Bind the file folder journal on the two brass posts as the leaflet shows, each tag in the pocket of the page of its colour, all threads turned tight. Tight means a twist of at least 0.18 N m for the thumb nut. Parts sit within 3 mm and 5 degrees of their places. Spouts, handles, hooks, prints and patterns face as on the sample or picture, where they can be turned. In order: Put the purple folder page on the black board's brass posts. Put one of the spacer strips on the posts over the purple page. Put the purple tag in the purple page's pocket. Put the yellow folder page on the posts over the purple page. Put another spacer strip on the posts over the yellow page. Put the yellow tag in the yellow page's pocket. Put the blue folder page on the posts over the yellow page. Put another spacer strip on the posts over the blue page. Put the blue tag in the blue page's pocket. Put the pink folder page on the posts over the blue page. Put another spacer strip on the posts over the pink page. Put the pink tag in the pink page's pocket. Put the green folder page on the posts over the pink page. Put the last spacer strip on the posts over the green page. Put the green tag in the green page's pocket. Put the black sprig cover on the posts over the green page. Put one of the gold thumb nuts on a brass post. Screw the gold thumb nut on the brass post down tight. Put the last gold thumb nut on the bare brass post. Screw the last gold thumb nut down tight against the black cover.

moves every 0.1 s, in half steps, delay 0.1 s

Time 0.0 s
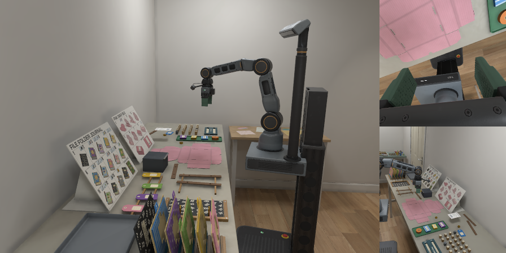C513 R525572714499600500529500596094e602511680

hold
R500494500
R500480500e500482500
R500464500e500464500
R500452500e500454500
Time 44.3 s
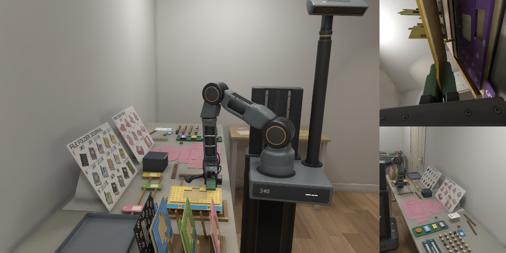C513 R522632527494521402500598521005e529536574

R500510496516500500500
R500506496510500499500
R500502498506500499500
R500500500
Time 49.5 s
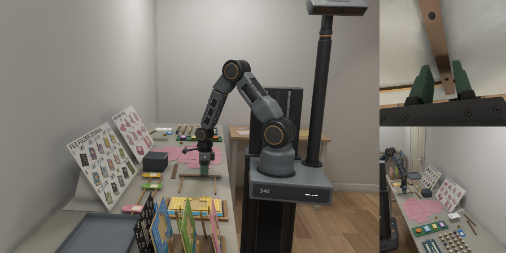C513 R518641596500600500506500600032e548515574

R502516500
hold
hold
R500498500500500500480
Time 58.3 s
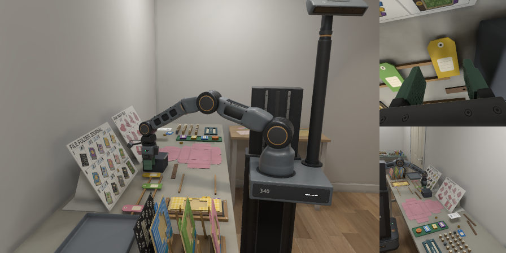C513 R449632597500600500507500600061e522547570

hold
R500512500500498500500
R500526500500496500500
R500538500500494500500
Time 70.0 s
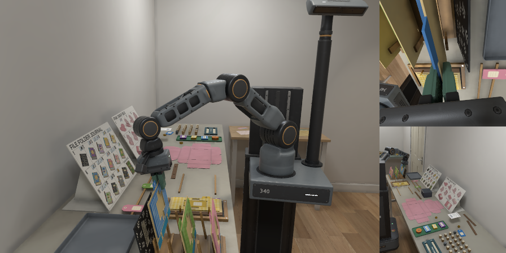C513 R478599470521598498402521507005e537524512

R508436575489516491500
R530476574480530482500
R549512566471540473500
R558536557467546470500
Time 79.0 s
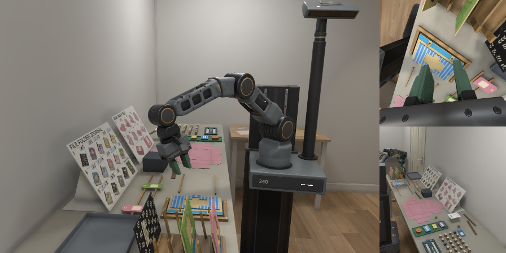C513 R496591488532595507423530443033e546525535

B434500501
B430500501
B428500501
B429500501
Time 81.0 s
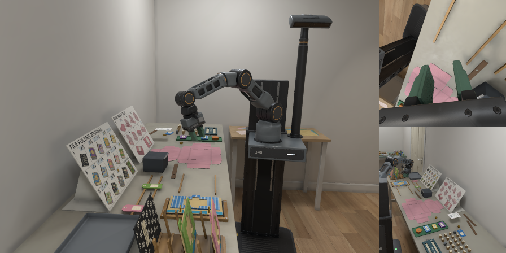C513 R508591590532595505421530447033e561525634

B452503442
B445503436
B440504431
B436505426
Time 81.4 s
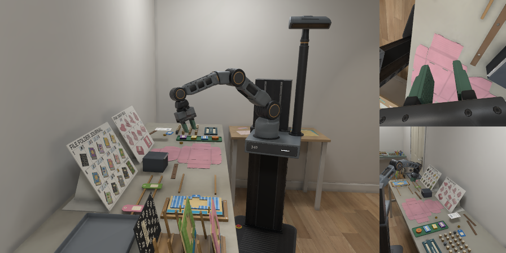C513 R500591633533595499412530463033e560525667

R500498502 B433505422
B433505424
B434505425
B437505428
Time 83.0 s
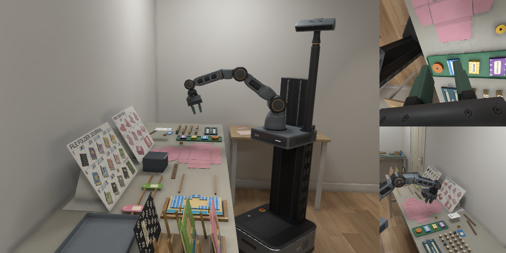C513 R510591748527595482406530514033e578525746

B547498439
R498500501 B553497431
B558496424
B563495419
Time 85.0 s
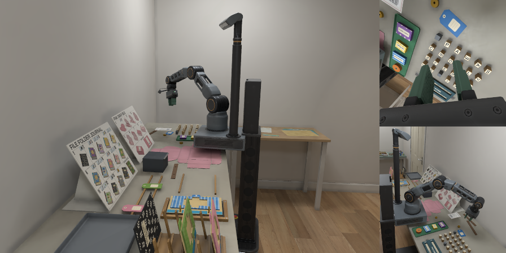C513 R464591832506595468445530578033e509525781

hold
hold
R500500498
hold
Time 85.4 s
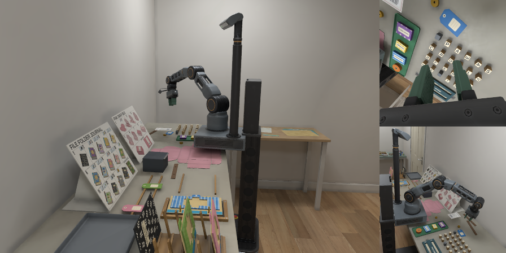C513 R464591832506595468445530578033e509525781

hold
hold
R488512497502494502500 B500500500
R475526492506488502500
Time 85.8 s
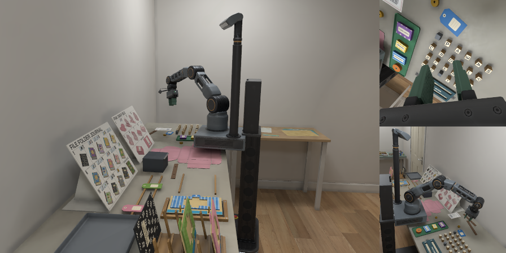C513 R463592832506595469444529578033e509525781

R459544487510480505500
R445556484511472507500
R437564481513468507500
R433568481513468507500
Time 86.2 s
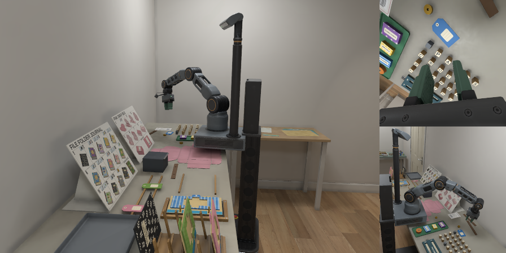C513 R453603829507597477429521567033e502529779

R433566481513468509500
R433566481513468509500
R433564481513468509500
R433566481513468509500
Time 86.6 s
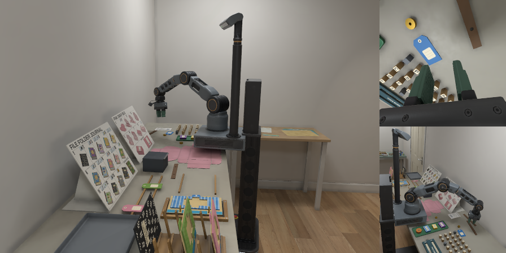C513 R438618824505599488414510550033e494536777

R435564483515468509500
R439560483513470509500
R451548486509478507500
R467534489508484505500
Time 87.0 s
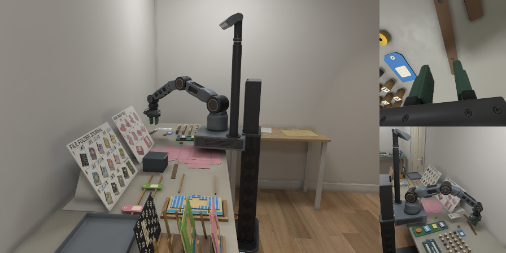C513 R425630820501600498405502531033e487545775

R484516495
hold
hold
R500514500
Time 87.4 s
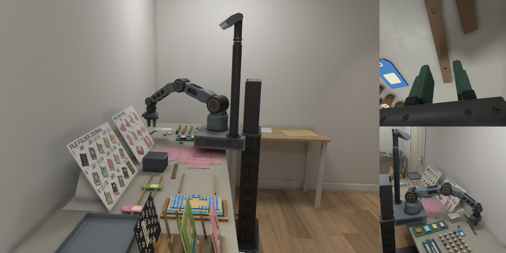C513 R423632820500600500404500528033e486547774

R498530498500502500500
R498546496
R498552496500502500500
R500546496500502500500
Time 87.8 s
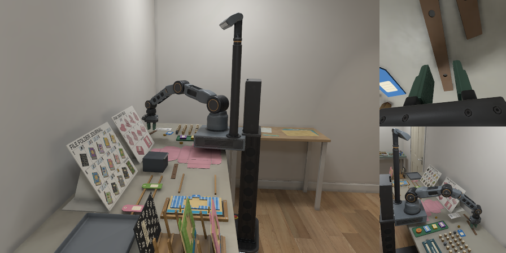C513 R423641819500600500404500529033e484552775

R500534498
R500516500
hold
hold
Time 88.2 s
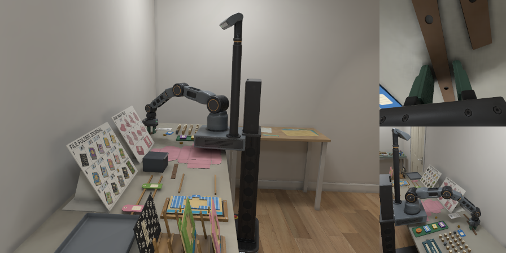C513 R423645819500600500404500530033e483555775

R500500500500500500480
hold
hold
hold
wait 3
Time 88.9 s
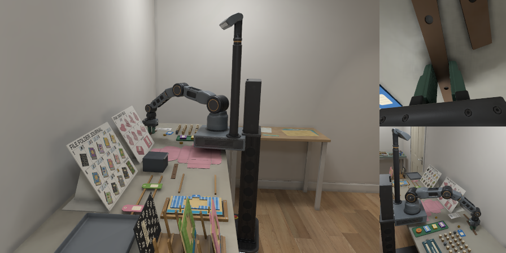C513 R423645819500600500404500530021e483555775

hold
hold
R500500500500500500490
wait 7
R498500500
hold
hold
hold
R500482498
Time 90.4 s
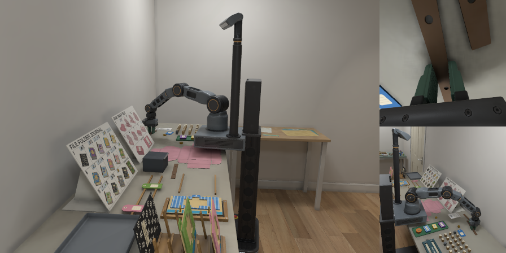C513 R423645819500600500404500530021e483555775

R502458494
R508432479500502500500
R515418459500504500500
R520410447500504500500
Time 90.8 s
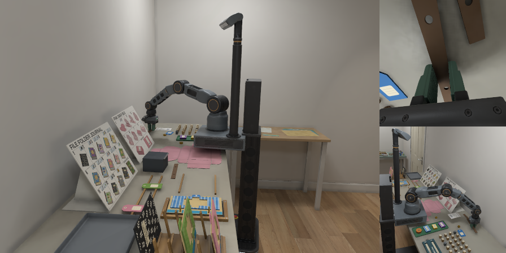C513 R424635816500600500405500531021e486542772

R523408442500504498500
R523410442498506498500
R521410439498506500500
R523410440500506500500
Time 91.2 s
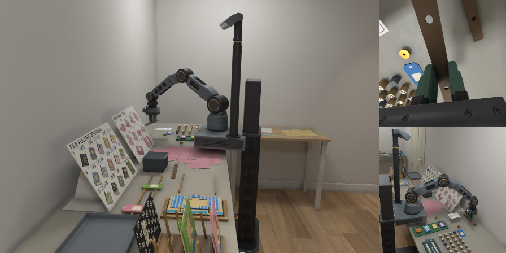C513 R429616804500600500406500534021e493524762

R523412436500506500500
R525418432498506498500
R528426424498506498500
R531438416500508500500
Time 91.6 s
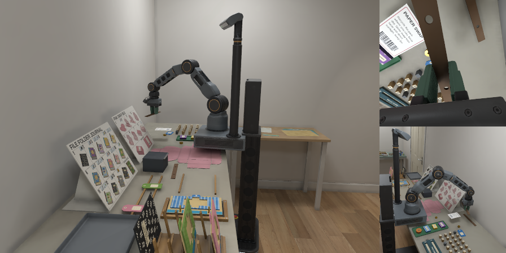C513 R434598790500600500408500538021e503510752

R533448408500508500500
R536464405498508498500
R536476401498508498500
R538490397500508500500
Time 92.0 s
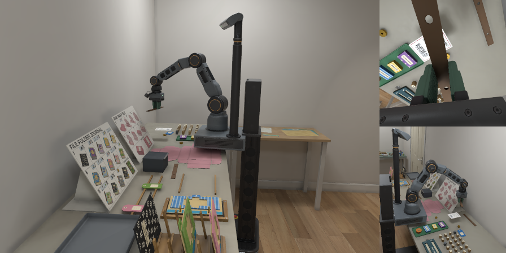C513 R441588770500600500410500544021e515501741

R538502395500510500500
R538514397498510500500
R536524401498508500500
R536534403498508500500
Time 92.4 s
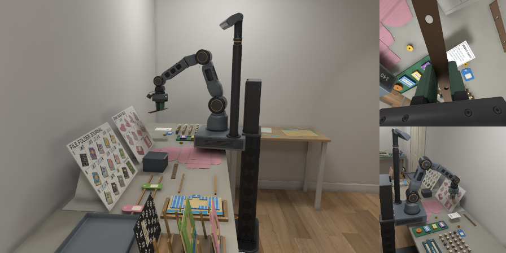C513 R449589748500600500413499550021e523497733

R534544406500508500500
R531556410500508500500
R531564414498508500500
R530570420498508500500
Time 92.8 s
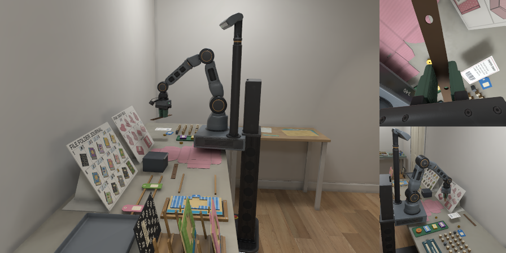C513 R456597731499600501416499554021e525497730

R528574424500506500500
R526576426500506500500
R524572430498506500500
R520558445498504500500
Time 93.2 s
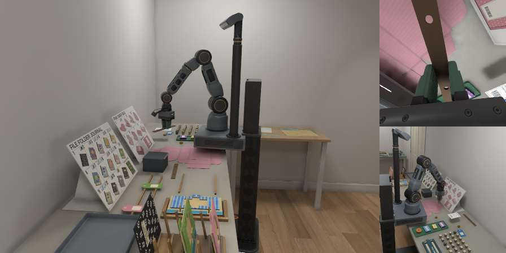C513 R463615712500600501419499559021e515500723

R515540463498504500500
R508520481
R500506494
hold
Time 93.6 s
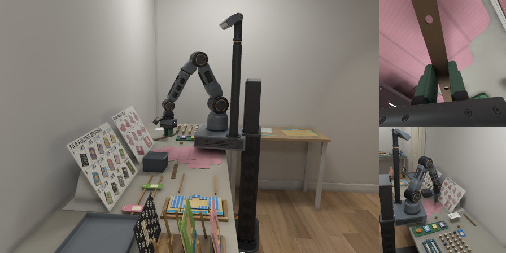C513 R465622705500600500421500561021e512502720

hold
R500500500
B499500492
B497500478
B495500461
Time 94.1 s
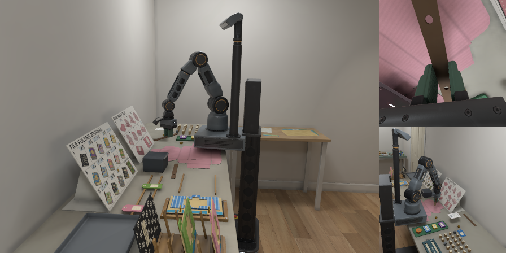C513 R465622706500600500421500562021e512502721

R500500502 B494500447
B493500436
R500500502 B491501429
B491501427
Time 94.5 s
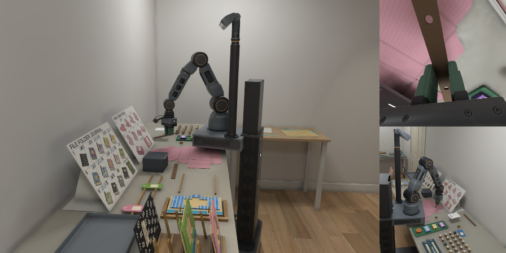C513 R466622721500600500432500573021e515502729

B491501427
B492501433
B492500441
B494500453
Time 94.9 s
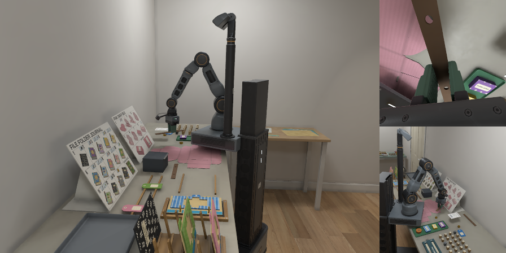C513 R470622740500600500449500586021e520502736

B496500467
B498500483
R499500498 B496500492
B489500489
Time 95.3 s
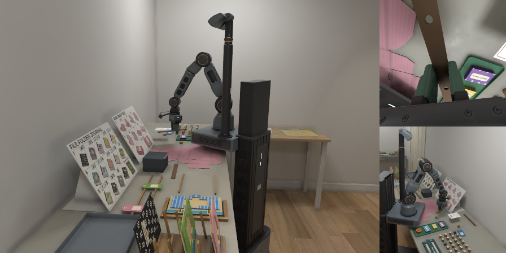C513 R473622747500600500456500590021e522502738

B479500477
B469501462
B459502449
B450503440
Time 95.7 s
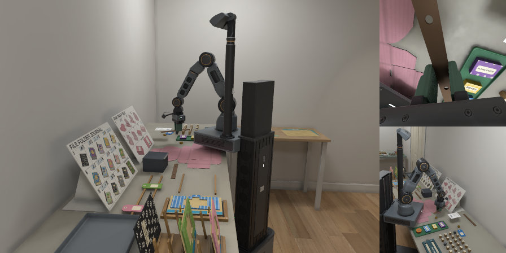C513 R483622747500600500463500593021e533502735

R503498501 B444504435
B439504429
B435505424
B433505422
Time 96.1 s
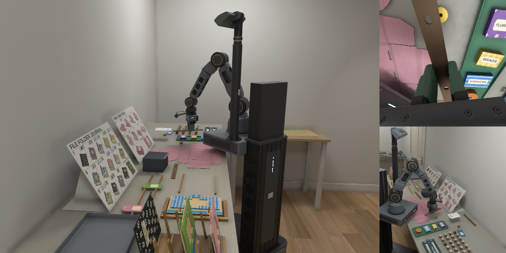C513 R507622747500600500483500599021e554502724

B432505422
B434505425
B438505428
B443504434
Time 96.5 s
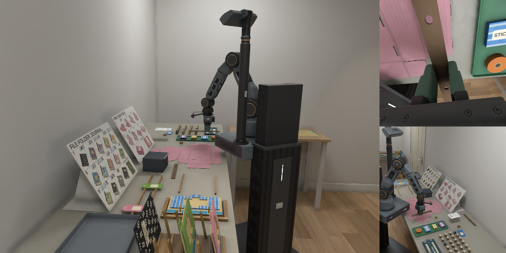C513 R535622740499600500506500600021e575502707

B449503444
B457503453
B466502462
B477502474
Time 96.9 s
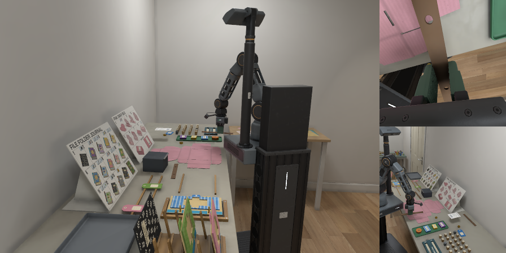C513 R553622730499600500523500597021e586502693

R497502501 B487501487
B494501498
R497500501 B490501510
B479501523
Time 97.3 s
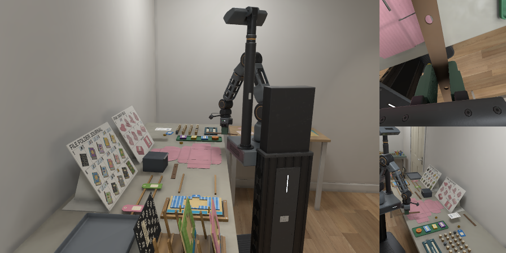C513 R556622727500600500526500597021e587502688

B466500539
R501498494 B456499555
B448497566
B440496573
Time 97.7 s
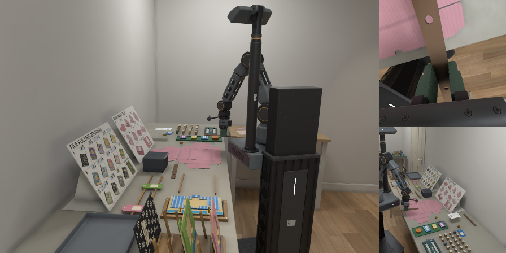C513 R551622705500600500516500599021e587502667

R499498497 B436495577
B433495577
R500500500500498500500 B434495576
B437495573
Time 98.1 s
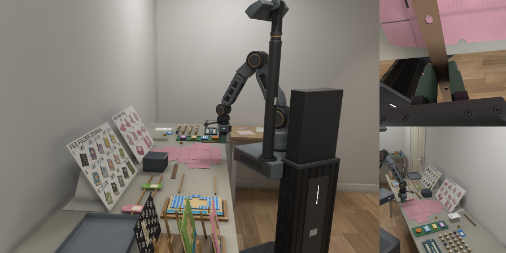C513 R548622664500600500494500600021e590502634

R501500501500500500500 B443495567
B450496556
B458497544
B469498531
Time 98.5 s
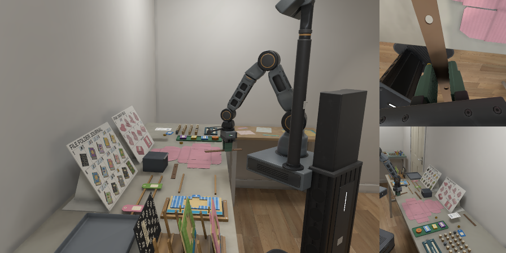C513 R552622629500600500475500597021e598502610

R499500503 B482498518
hold
R500500504
hold
